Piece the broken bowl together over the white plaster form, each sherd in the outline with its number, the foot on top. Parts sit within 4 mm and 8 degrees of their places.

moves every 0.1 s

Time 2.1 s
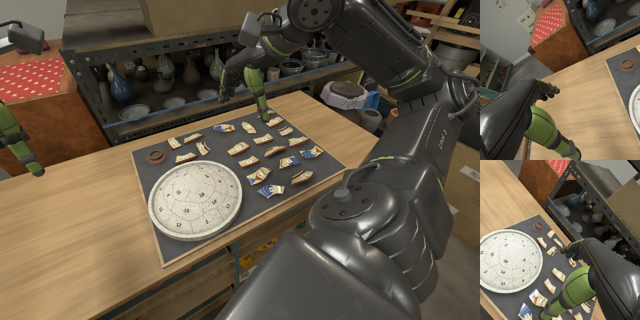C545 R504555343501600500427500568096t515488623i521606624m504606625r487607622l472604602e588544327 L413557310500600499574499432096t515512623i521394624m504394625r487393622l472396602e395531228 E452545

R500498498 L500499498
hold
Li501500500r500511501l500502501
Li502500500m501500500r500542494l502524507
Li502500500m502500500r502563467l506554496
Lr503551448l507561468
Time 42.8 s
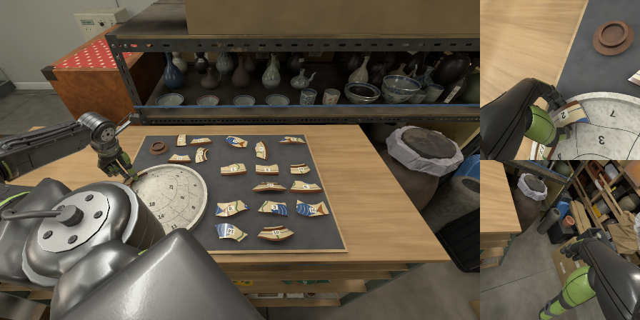C545 R620555216500600499572500569096t515488623i521606624m504606625r487607622l472604602e599543133 L412632357534591478574460447034t515477624i524429626m506428625r490457556l478458551e390555284 E546546

Lt500506500i500492500r500501502l500500503
Lm500498500r500502506l501502505
Li500493500r500501504l501503504
L500500501r500501506l501502504
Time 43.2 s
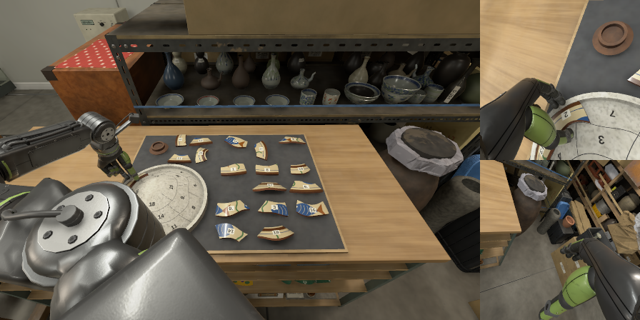C545 R620555216500600499572500569096t515488623i521606624m504606625r487607622l472604602e599543133 L412631357534591478574460447044t515483624i523425625m506424625r490459560l478460555e389555284 E546546

L500499501r500501505l500500503
L499499501
L499497502i501500500l500500502
L498493503i500503500r500500501
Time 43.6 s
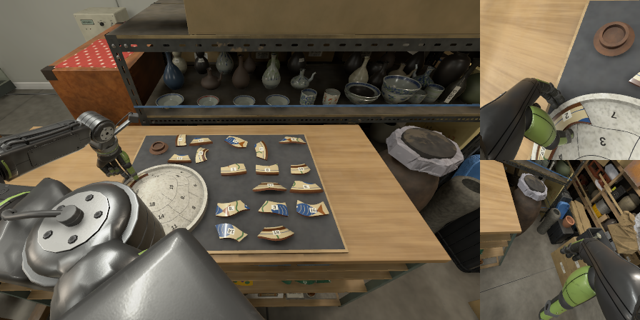C545 R620555216500600499572500569096t515488623i521606624m504606625r487607622l472604602e599543133 L411631357534591478575459447046t515483624i524420625m506424625r490460565l478460559e390555284 E546546

L496489504
L494486505
L493485505i500501500
L493486505
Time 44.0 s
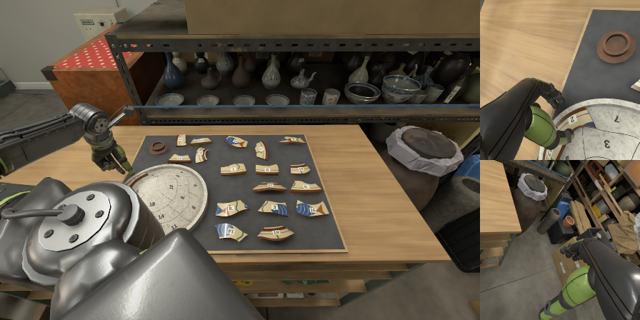C545 R620555216500600499572500569096t515488623i521606624m504606625r487607622l472604602e599543133 L408626359534591478575460447045t515483624i524423625m506424625r490460566l478461559e390554284 E546546

L497492503
L500497501
Le500503499
hold
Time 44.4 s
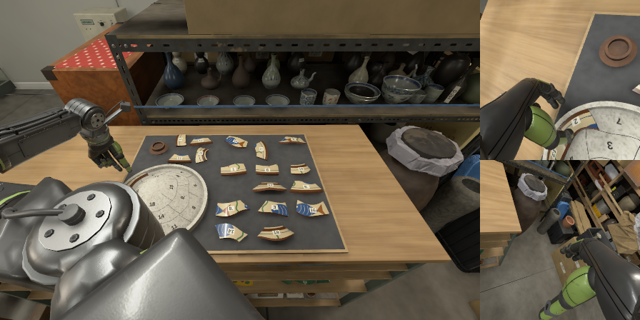C545 R620555216500600499572500569096t515488623i521606624m504606625r487607622l472604602e599543133 L407624360534591478574459447045t515483624i524423625m506424625r490460566l478461559e390554284 E546546

hold
L503494501500504501500t500507500i500493500m500492500
L508487503501510501500
L521482508503519503500
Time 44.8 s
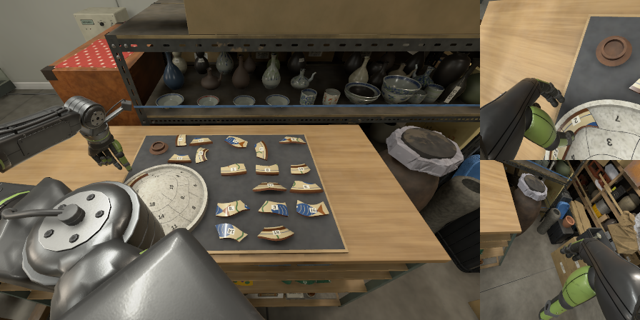C545 R620555216500600499572500569096t515488623i521606624m504606625r487607622l472604602e599543133 L408622360532592476571460442055t515488625i524418625m506418625r490460566l478461559e390554284 E546546

L534480512504526504500
L546481515505529504500e505499519
L554484518505530504500e506501524
L557489519506530503500e509500529
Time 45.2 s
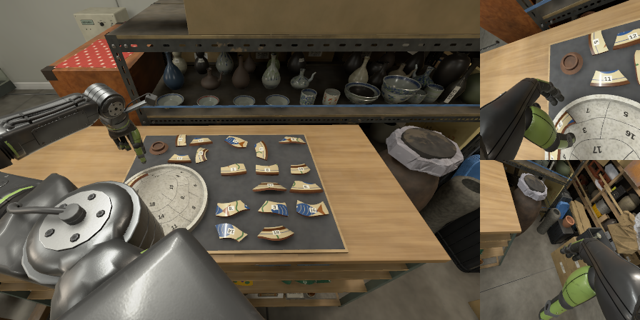C545 R620555216500600499572500569096t515488623i521606624m504606625r487607622l472604602e599543133 L426614366516595473543469416059t515490624i524416625m506416625r490460566l478461559e391552291 E546546

L558492519506530502500e512499531
L557494519506530501500e513500532
L558496519506530501500e515500533
L558498518506530500500
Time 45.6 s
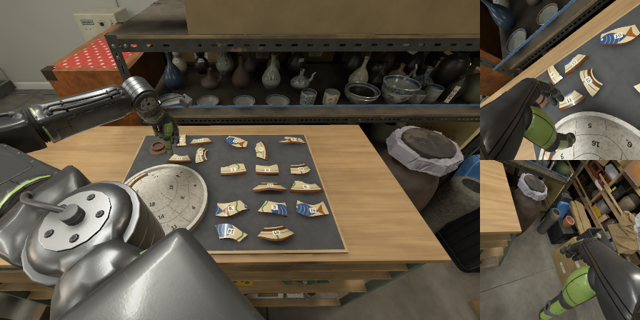C545 R620555216500600499572500569096t515488623i521606624m504606625r487607622l472604602e599543133 L450612374502597477502477403059t515490624i524416625m506416625r490460566l478461559e397552305 E546546

L557498518507529499500
L557499518507529498500
L557500518506530498500
L556502517506530497500
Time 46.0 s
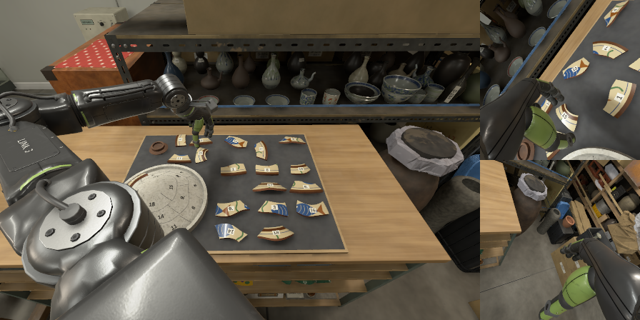C545 R620555216500600499572500569096t515488623i521606624m504606625r487607622l472604602e598543133 L474612382495599487459486410059t515490624i524416625m506416625r490460566l478461559e406551319 E546546

L556503518506530496500
L555504518505530496500
L554505517504530495500
L554507517504530494500
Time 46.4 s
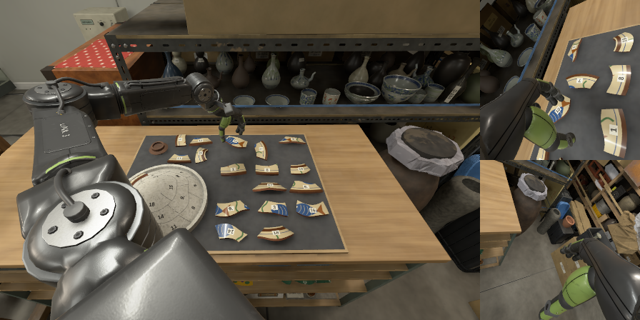C545 R620555216500600499572500569096t515488623i521606624m504606625r487607622l472604602e598543133 L498614390498600496423495436059t515490624i524416625m506416625r490460566l478461559e420551332 E546546

L553509517504530494500e545503528
L547511515503530494500e546506524
L540511513503528494500
L527510509502522495500
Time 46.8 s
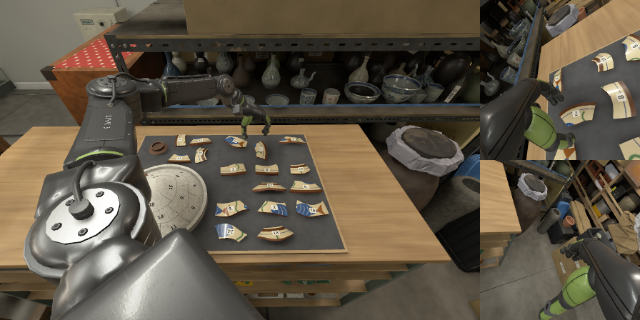C545 R620555216500600499572500569096t515488623i521606624m504606625r487607622l472604602e598543133 L518619397505600499403504474059t515490624i524416625m506416625r490460566l478461559e440554343 E546546

L516507504502514496500
L506503501501507497500
hold
hold
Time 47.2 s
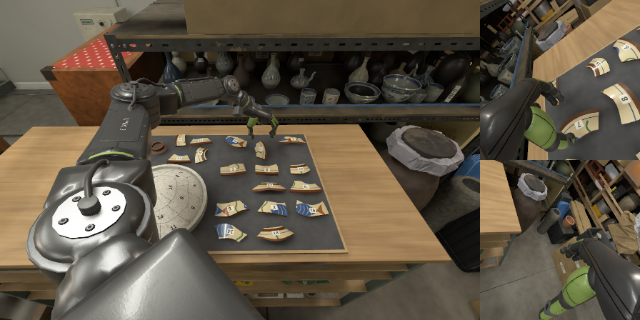C545 R620555216500600499572500569096t515488623i521606624m504606625r487607622l472604602e598543133 L523621398509600499401509488059t515490624i524416625m506416625r490460566l478461559e446557344 E546546

hold
hold
hold
L498499499
L497499498
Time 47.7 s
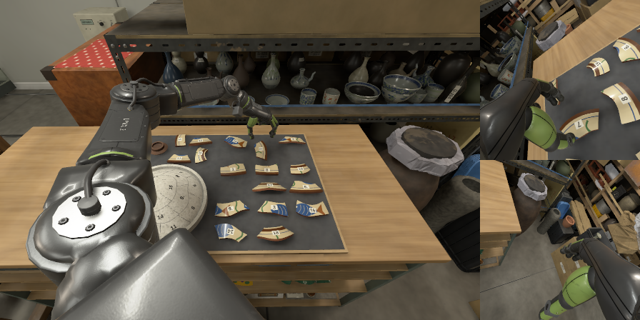C545 R620555216500600499572500569096t515488623i521606624m504606625r487607622l472604602e598543133 L523621398509600499401509487059t515490624i524416625m506416625r490460566l478461559e446557344 E546546

hold
L499498499
hold
hold
L500506499500500501500
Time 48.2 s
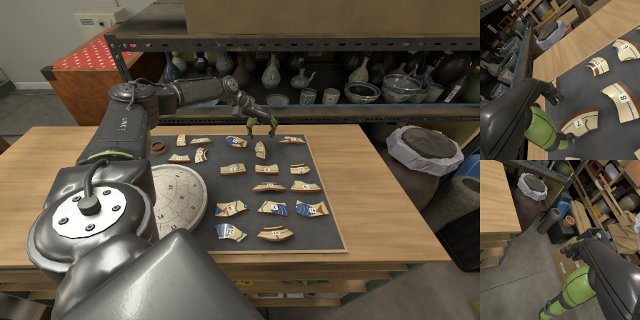C545 R620555216500600499572500569096t515488623i521606624m504606625r487607622l472604602e598543133 L522621398509600499401509487059t515490624i524416625m506416625r490460566l478461559e445557344 E546546

L501515499
L501523500
L501526501501499500500
L501526500
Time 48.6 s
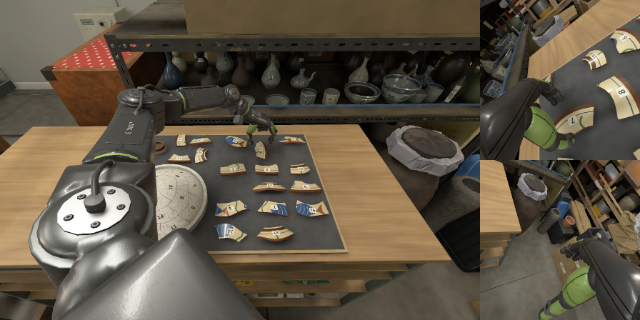C545 R620555216500600499572500569096t515488623i521606624m504606625r487607622l472604602e598543133 L523631398508600500401507487059t515490624i524416625m506416625r490460566l478461559e448561344 E546546

L501522499
L500515499
L500509499t500493500i500506500m500506500
L500505500i500511500m500512500
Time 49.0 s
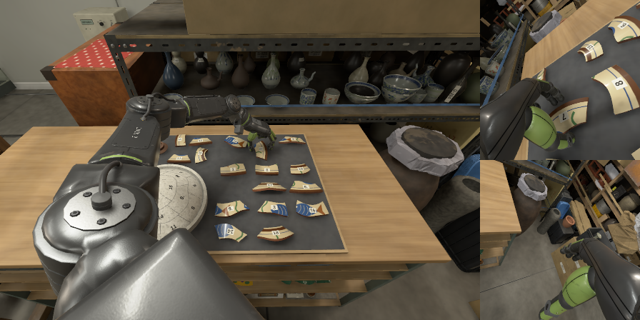C545 R620555216500600499572500569096t515488623i521606624m504606625r487607622l472604602e598543133 L523638398508600500401507487057t515489624i524417625m506417625r490460566l478461559e450565344 E546546

hold
Lt500496500i500505500m500504500
L499499499t500498500i500499500m500499500
Lt500493499i500501500m500501500r500500499l501500499
